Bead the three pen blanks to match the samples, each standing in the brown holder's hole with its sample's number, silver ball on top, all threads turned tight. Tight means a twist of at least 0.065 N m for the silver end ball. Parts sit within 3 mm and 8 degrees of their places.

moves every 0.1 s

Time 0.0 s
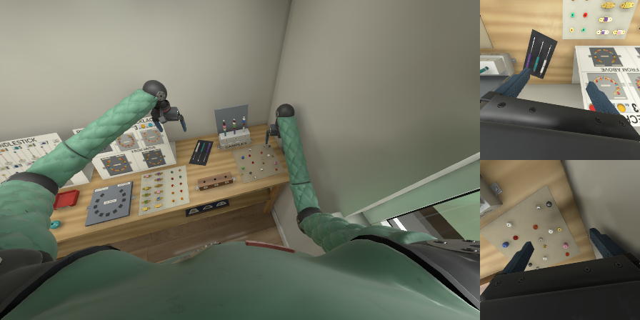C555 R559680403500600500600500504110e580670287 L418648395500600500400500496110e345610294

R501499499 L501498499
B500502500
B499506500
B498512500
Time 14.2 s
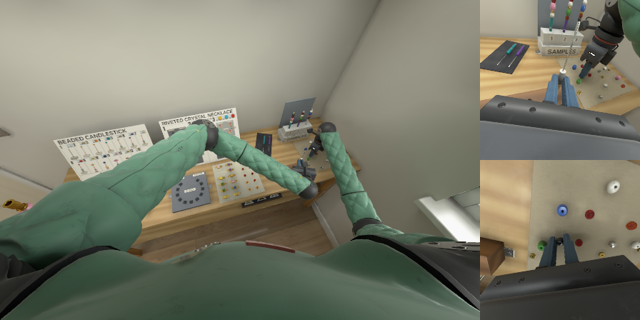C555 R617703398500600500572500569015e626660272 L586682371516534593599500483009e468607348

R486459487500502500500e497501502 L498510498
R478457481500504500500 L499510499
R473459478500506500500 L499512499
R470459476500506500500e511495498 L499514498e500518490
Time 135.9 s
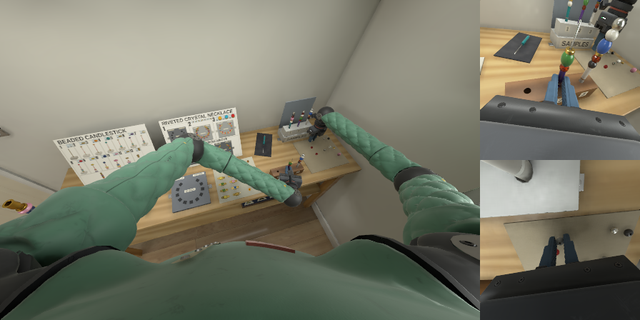C556 R622700425500600500591500541014e653619304 L572692367516533593599500483009e453619343

R478468474500498500500
R472473467500496500500
R469476463499496500500
R467476462499496500500e511495489
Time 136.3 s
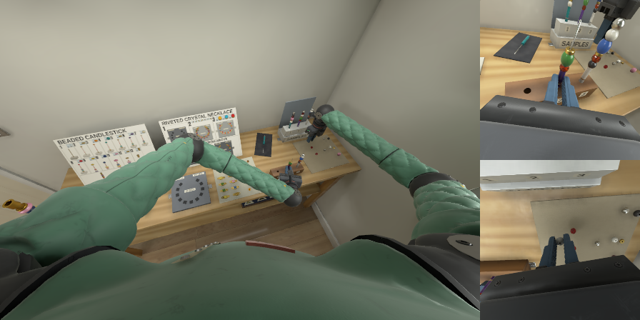C555 R612689413500600501589499545014e661616297 L572692367516533593599500483009e453619343

R466477462499496500500 Le505498501
R466476461500496500500
R466475462500497501500
R467475461499497501500
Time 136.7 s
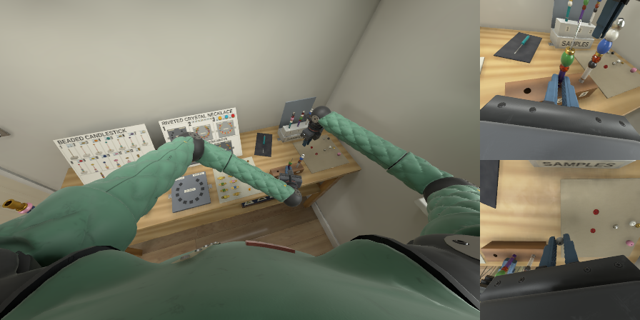C555 R598679398500600501587499549014e666613291 L572692367516533593599500483009e453618343

R467475462499496500500
R466475462499496500500
R466476461499496500500
R466477462499496500500
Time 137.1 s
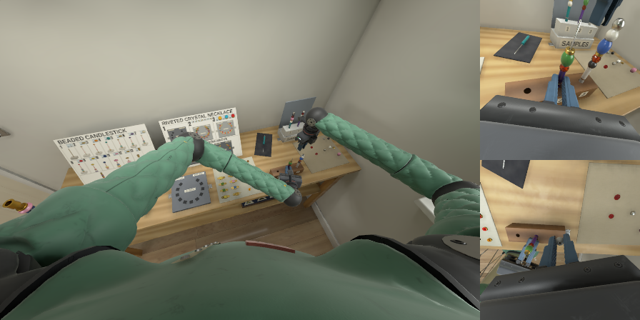C555 R585670382500600500584500554014e669612288 L572692367516533593599500483009e453618344

R467482463500497500500
R469486465
R476493472
R484496482
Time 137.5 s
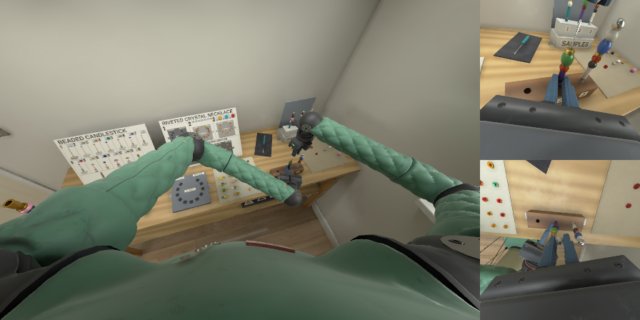C555 R574664369500600501583499556014e669613287 L572692368516533593599500483009e453618344

R491499491
R496499496
hold
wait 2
R500499498
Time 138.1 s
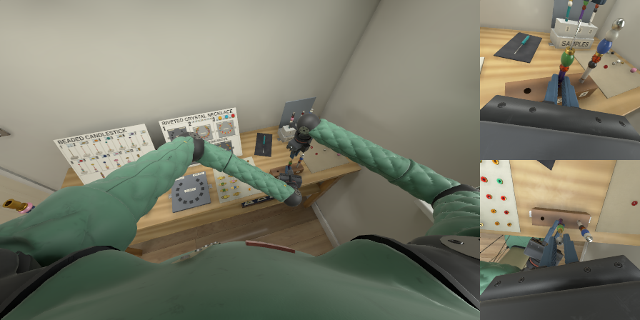C555 R572664367500600500583500556014e668614287 L572692367516533593599500483009e453618344

R500501498
R500503497
R500505497
R500505498
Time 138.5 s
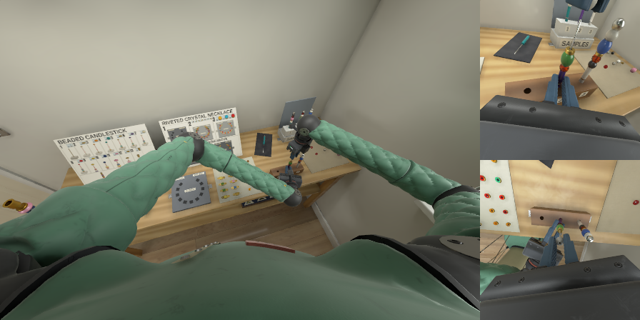C555 R572666366500600500583500556014e668614286 L572692367516533593599500483009e453618344

R499504499
R498504499
R499504499
hold
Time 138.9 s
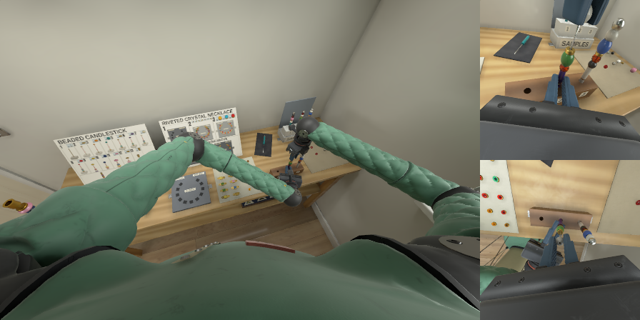C555 R572669366500600500583500556014e668615285 L572692367516533593599500483009e453618344

hold
hold
R499507499
R499515499
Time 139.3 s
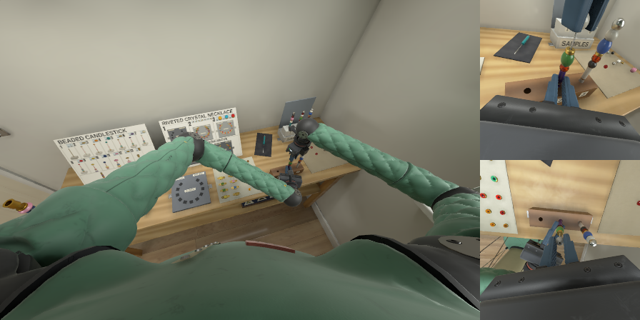C555 R572671366500600500583500556014e668615285 L572692367516533593599500483009e453618344

R499517499
R499511499
R499506499
hold
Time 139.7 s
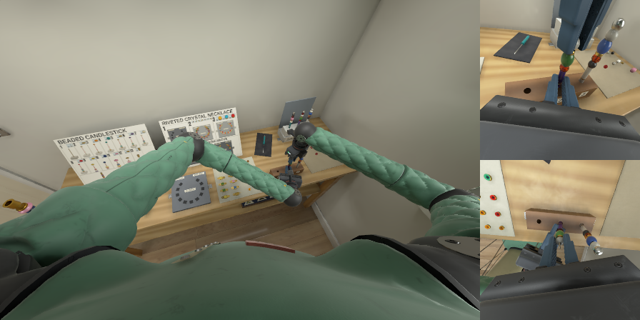C555 R572675366500600500583500556014e667617284 L572692367516533593599500483009e453618344

hold
hold
R499498499500500500511
hold
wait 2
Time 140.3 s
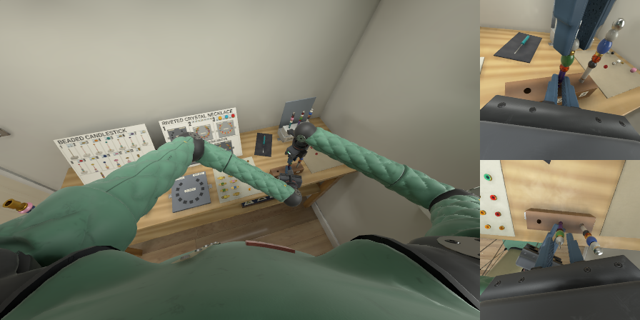C555 R572675366500600500583500556025e667617284 L572692367516533593599500483009e453618344

R499492499
R499480499
R503467501
R510460505
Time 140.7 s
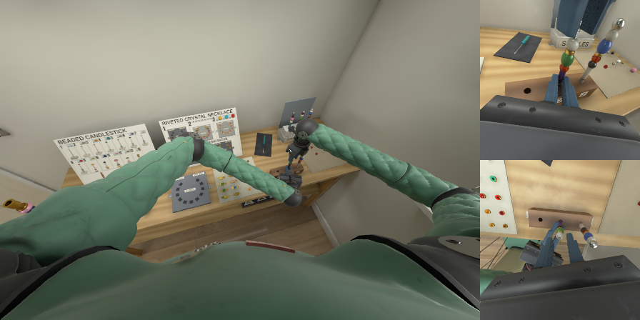C555 R573669367500600500583500556025e668615285 L572692367516533593599500483009e453618344

R521465513
R532480520
R541497526
R544511528
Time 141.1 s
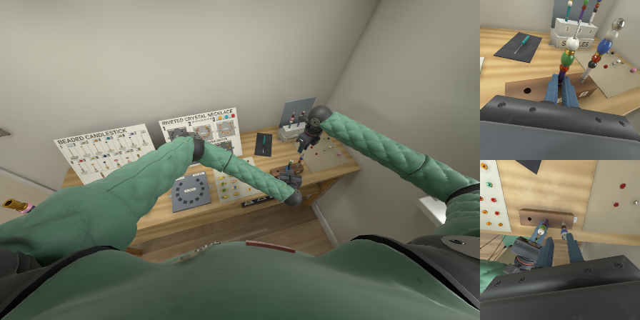C555 R583660373500600500583500556025e673608285 L572692367516533593599500483009e453618344

R545521528
R543529526
R538534524
R537536523e496505503
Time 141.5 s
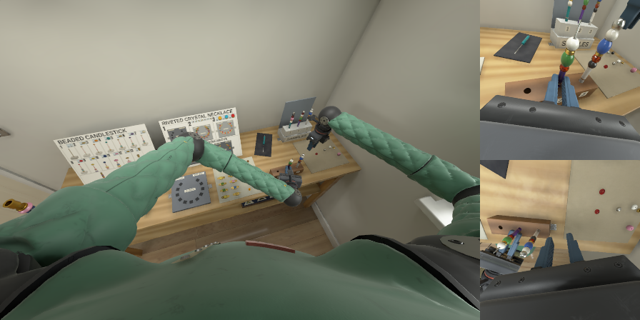C555 R602672386500600500583500556025e674606283 L572692367516533593599500483009e453618344

R537537523
R538537524
R535536523
R534535521
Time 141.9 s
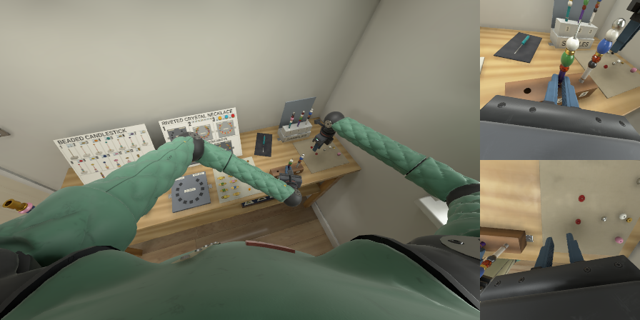C555 R618687396500600500583501556025e672609284 L572692367516533593599500483009e453618344

R528531517
R517524510
R507515505
R502506501
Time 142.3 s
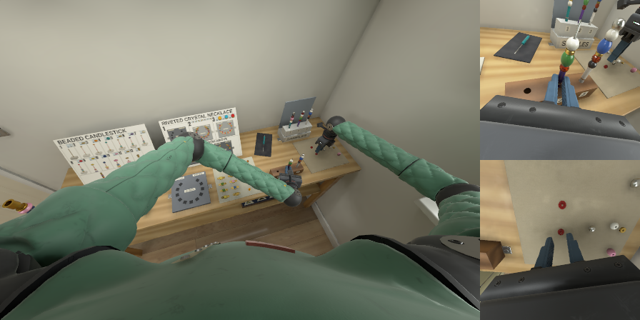C555 R626698401500600500583500556025e669612285 L572692367516533593599500483009e453618343

hold
hold
hold
hold
R500506499
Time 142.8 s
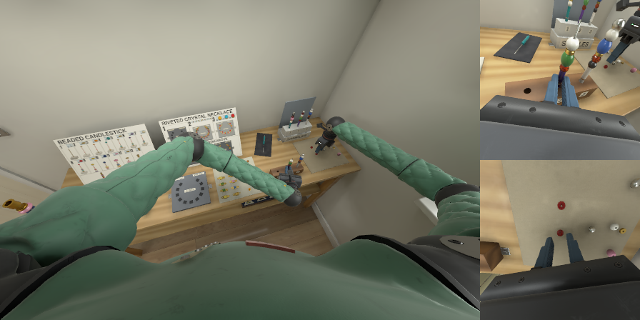C555 R626698401500600500583500556025e669612285 L572692367516533593599500483009e453618344

R500513499
R499517498
R499516499
R499512499
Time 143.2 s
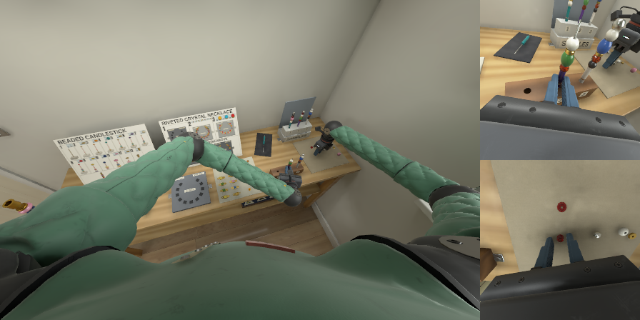C555 R627706401500600500583500556025e668615286 L572692367516533593599500483009e453618344

R500507499
R499502499
hold
hold
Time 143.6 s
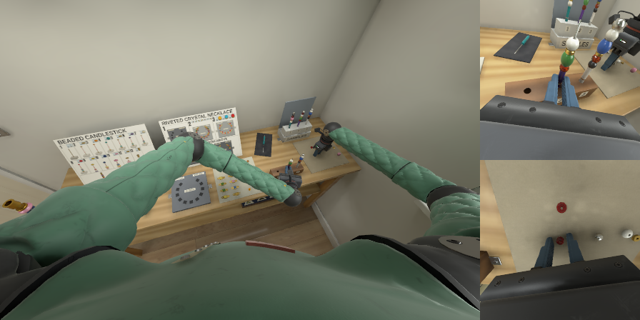C555 R627708401500600500583500556025e667616286 L572692367516533593599500483009e453618344

R499498499500500500485
hold
hold
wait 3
R499486499
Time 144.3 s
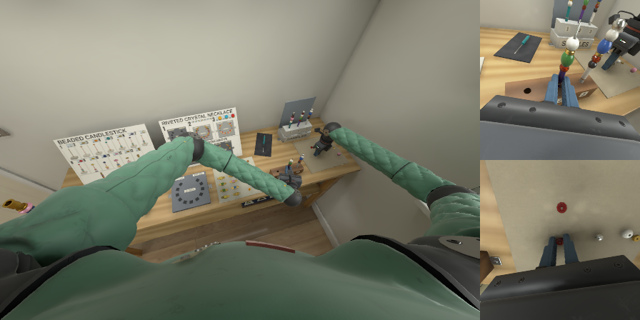C555 R627708401500600500583500556014e667616286 L572692367516533593599500483009e453618344

R498474498
R491461494
R482458488
R472456483
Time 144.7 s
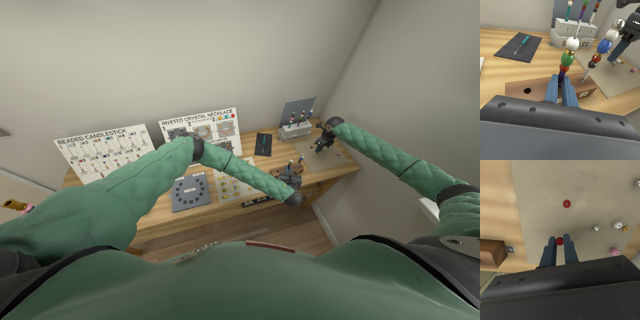C555 R624697400500600501583500556014e671612284 L572692367516533593599500483009e453618344

R467458479e506489500
R464459477
R464460477
R464461477
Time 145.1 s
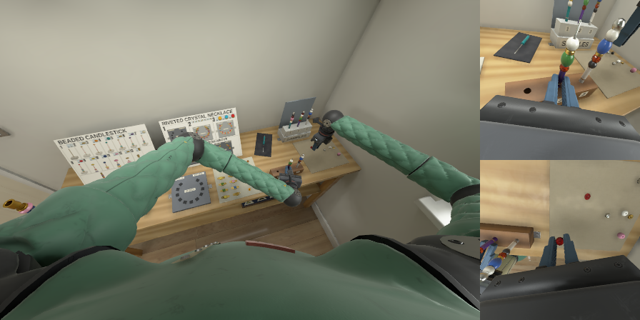C555 R611680392500600501583499556014e674607283 L572692367516533593599500483009e453618344

R464461477
R461463476
R459468474
R456479473
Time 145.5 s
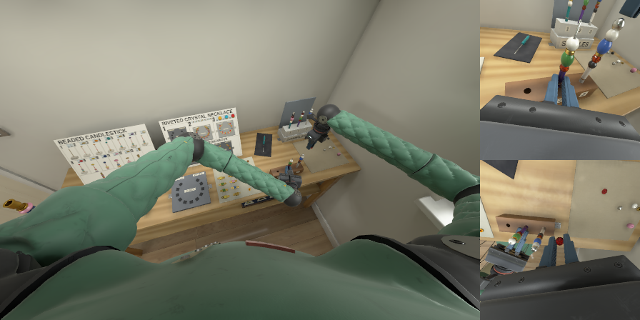C555 R595664381500600501583500556014e675605283 L572692367516533593599500483009e453618344

R453488471
R454498472
R458502474
R469506480
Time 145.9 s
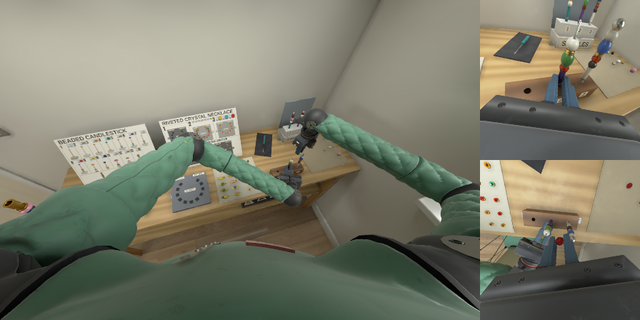C555 R577662370500600500583500556014e670611286 L572692367516533593599500483009e453618344

R480507487
R490505493
hold
hold
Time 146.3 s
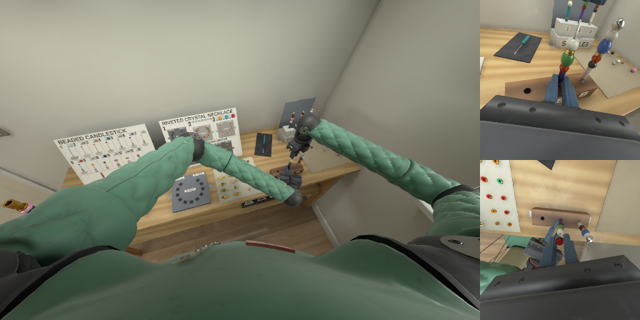C555 R572665367500600500583500556014e668614286 L572692367516533593599500483009e453618344

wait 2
R499500499
R500502498
R501504497
R501504497
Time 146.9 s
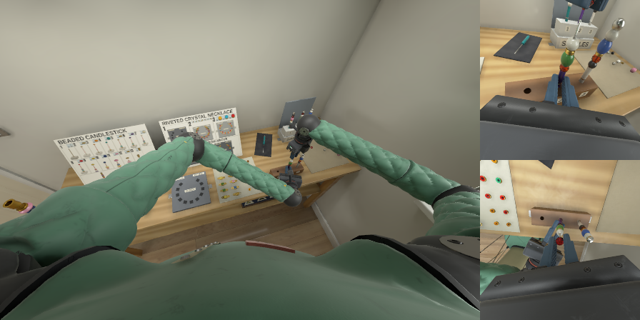C555 R572666366500600500583500556014e668614286 L572692367516533593599500483009e453618344

R499504498
R498504499
R499504499
R499504499
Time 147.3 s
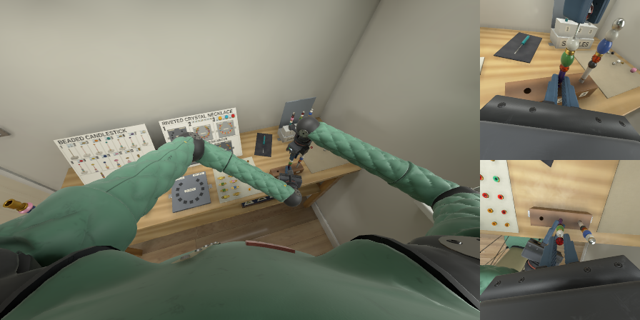C555 R572668366500600500583500556014e668615285 L572692367516533593599500483009e453618344

R499505499
R499505499
R500504499
R500504499
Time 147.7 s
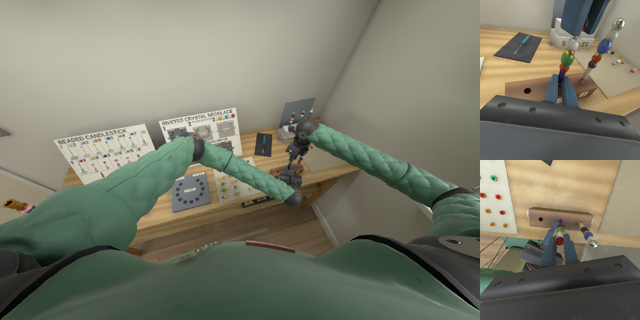C555 R572671366500600500583500556014e668616285 L572692367516533593599500483009e453618344

R499505499
R499504499
hold
hold
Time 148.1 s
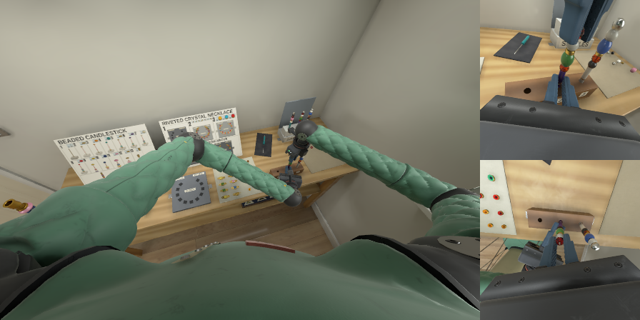C555 R572673366500600500583500556014e668617284 L572692367516533593599500483009e453618344

R499499499500500500511
hold
hold
hold
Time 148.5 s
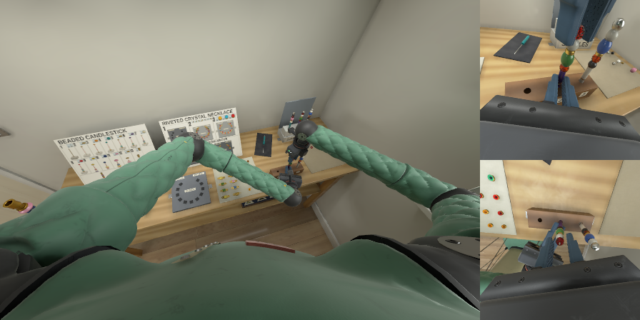C555 R572673366500600500583500556025e668617284 L572692367516533593599500483009e453618344

R499496499
R500486500
R504476502
R515472508500500500497
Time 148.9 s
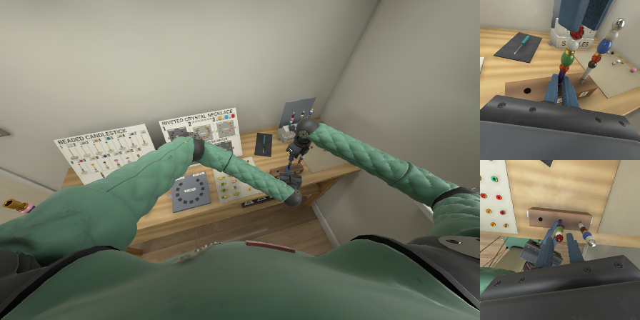C555 R573668367500600500583500556025e668615285 L572692367516533593599500483009e453618344

R526475515
R537485522
R543495526
R546503528
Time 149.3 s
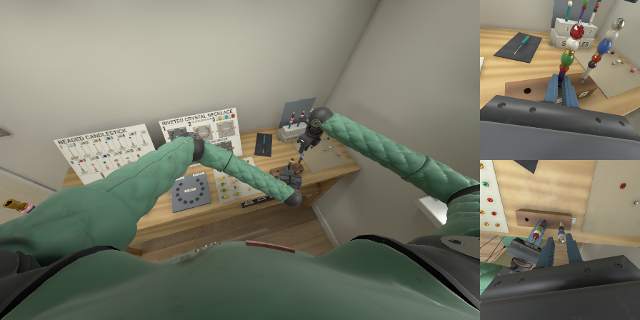C555 R587663375499600500583501556022e673608284 L572692367516533593599500483009e453618344

R547507529
R547514528
R545520527
R542526525
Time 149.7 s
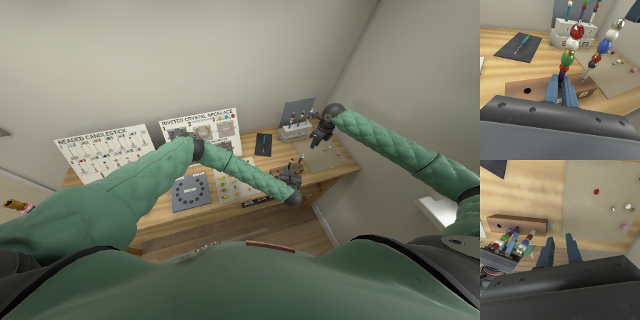C555 R606668387499600499583501556022e676604282 L572692367516533593599500483009e453618344

R541529525e496504506
R540530523
R541531524
R540531524
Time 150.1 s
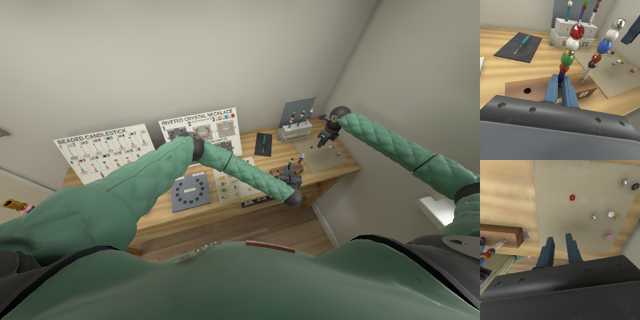C555 R623681397499600499583501556022e674605284 L572692367516533593599500483009e453618344

R540530524
R537528522
R532526519
R523522514
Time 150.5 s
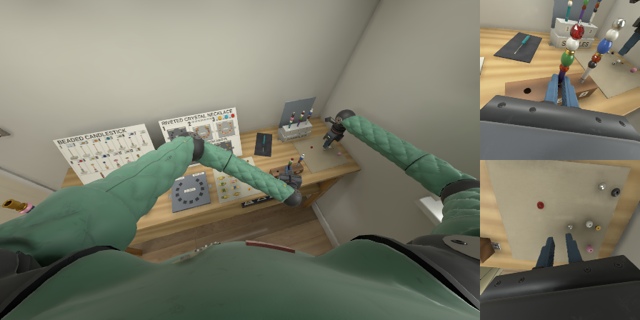C555 R638693407499600499583501556022e670609287 L572692367516533593599500483009e453618344

R513517508
R504509503
hold
R498498499
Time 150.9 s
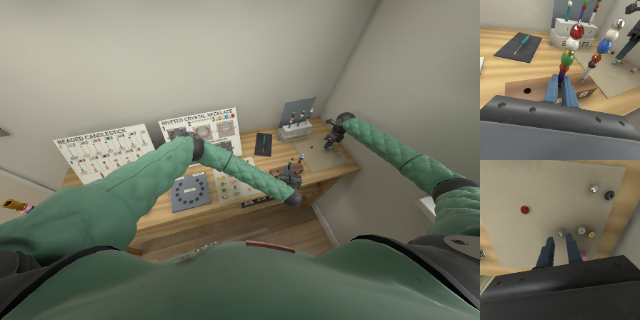C555 R642699409499600500583501556022e668611289 L572692367516533593599500483009e453618343

hold
hold
hold
R499506499
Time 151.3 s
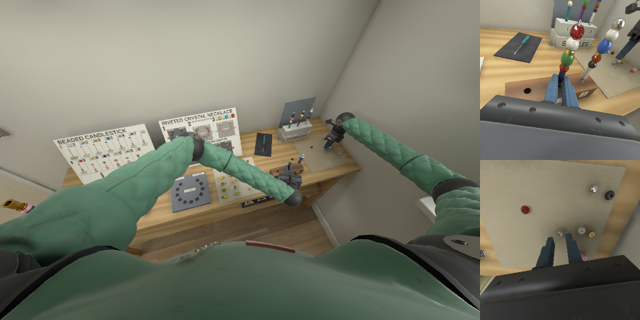C555 R642699409500600500583500556022e668611289 L572692367516533593599500483009e453618344

R499513499
R499517498
R500515498
R500512498
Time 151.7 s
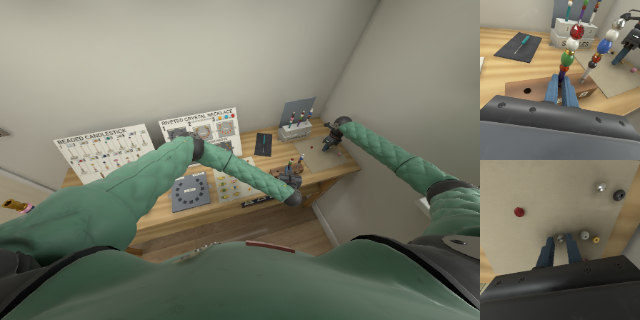C555 R642706409499600500583501556022e667614289 L572692367516533593599500483009e453618344

R500507499
R499502499
hold
R499499499500500500487
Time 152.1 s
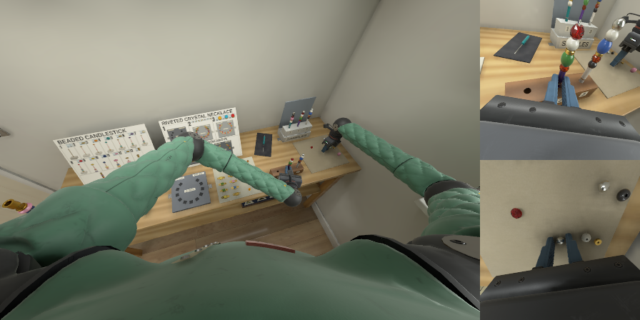C555 R642707409500600500583500556022e666615289 L572692367516533593599500483009e453618344

hold
R499498499
hold
hold
R499498499500500499496
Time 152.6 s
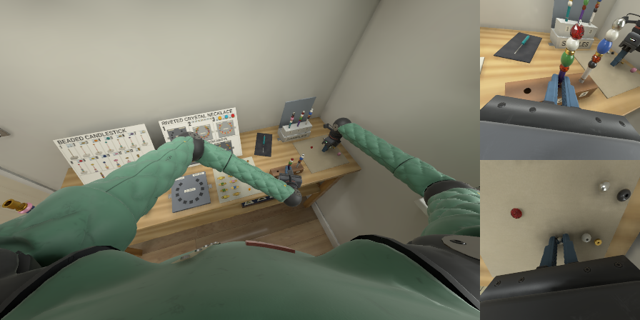C555 R642707409500600500583501556013e666615290 L572692367516533593599500483009e453618344

hold
hold
hold
R499486499
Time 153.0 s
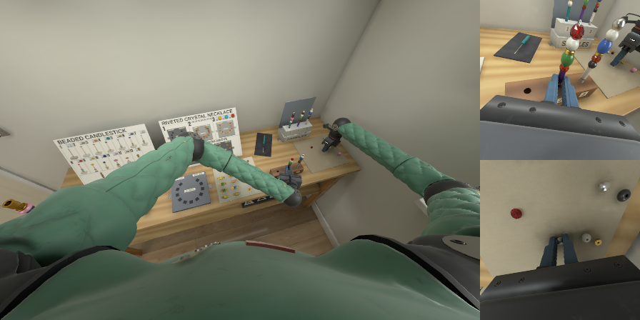C555 R642707409500600500583500556013e666615290 L572692367516533593599500483009e453618344

R497474497
R489465493
R478463486
R468464480e509489495
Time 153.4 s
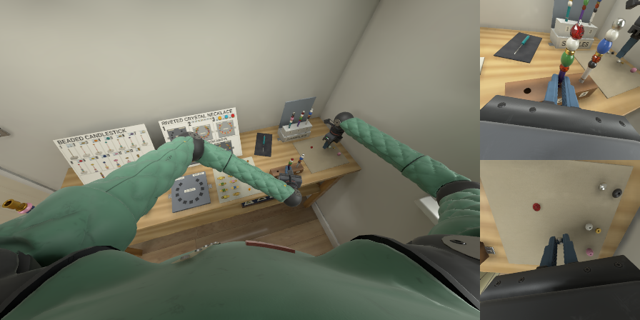C555 R636694406501600500583499556013e670611287 L572692367516533593599500483009e453618344

R461468476
R457470475500500501500
R455470473
R455470473
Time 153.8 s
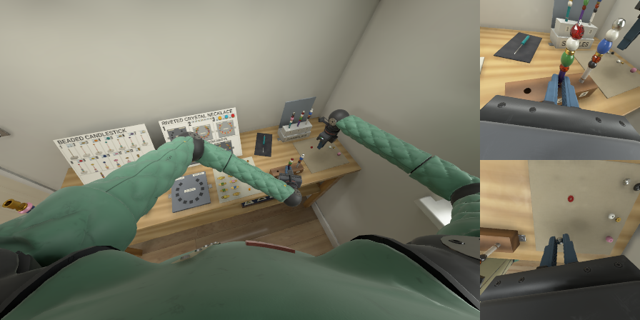C555 R619682395500600501583500556013e674606283 L572692367516533593599500483009e453618344

R455469473
R455470474
R455469473
R455470473
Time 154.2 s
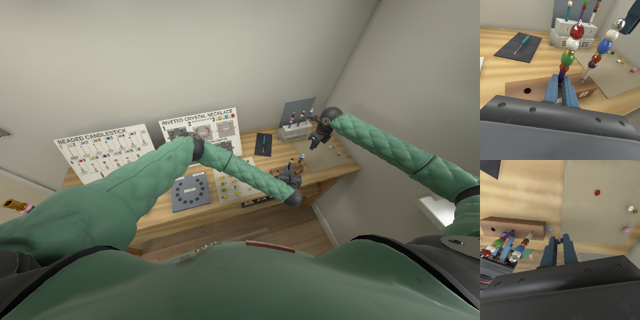C555 R602670385500600501583500556013e675605282 L572692367516533593599500483009e453618344

R455470473
R454474473
R452479472
R454490473
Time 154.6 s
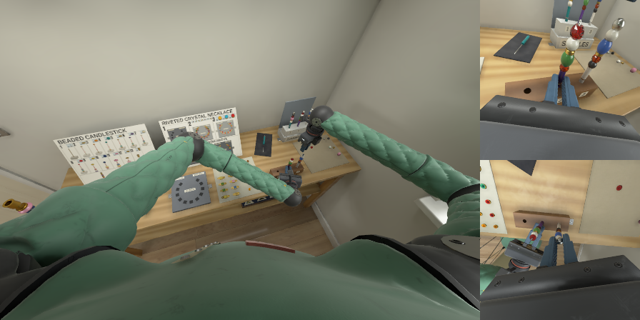C555 R583661374500600501583500556013e673608284 L572692368516533593599500483009e453618344

R458500475
R468506481
R480507488
R490505493
